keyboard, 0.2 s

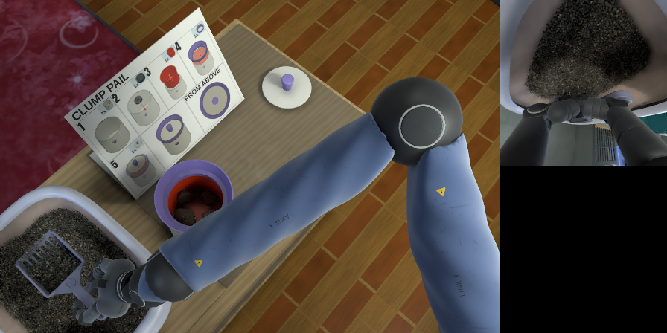R -341 1023 156, -65 76 8, -10 2 -99, 0, tips 0 -3 165, 15 -26 116, -15 32 178. Base. Camera 1173, 0 92 40, 100 0 0

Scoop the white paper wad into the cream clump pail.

> a12 f2 s18 k2 l3 B 0 -1 -0.1
